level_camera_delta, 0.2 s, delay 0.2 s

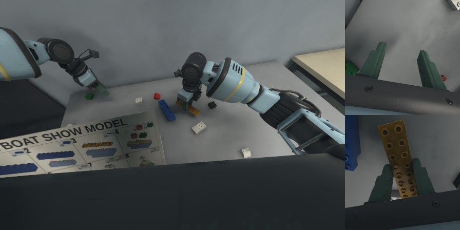R 73 446 332, 1 100 -1, 64 0 77, 31. L -331 405 398, 20 97 15, 62 -1 -78, 50. Base. Head -4 58. Camera 502, 0 85 53, 100 0 0

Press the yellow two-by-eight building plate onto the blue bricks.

R433488507500539500469 L394519518501428501500 B500500500 E500500
